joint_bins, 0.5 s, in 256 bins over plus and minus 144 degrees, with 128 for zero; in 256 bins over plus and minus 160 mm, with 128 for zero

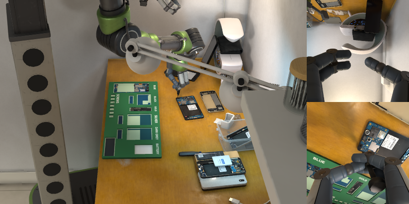R joints -26 2 71 40 -76 83, 383 3 53, -1 -3 -100, 39 -92 2, 0, tips 0 4 125, 12 -2 128, -12 3 128. L joints -18 -31 128 -46 -57 -61, 439 165 302, 71 -29 -64, 35 94 -4, 24, tips 0 21 130, 12 -20 130, -12 -20 130. Torso joints 792. Base. Camera -116 -1398 1054, 23 78 -58, 96 -28 0

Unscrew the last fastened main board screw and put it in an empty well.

123 123 133 109 155 180 0 128 128 128 128 128 128 128 128 128 128 128 128 128 128 128 48 128 128 128 128 128 128 128 128 128 128 128 128 128
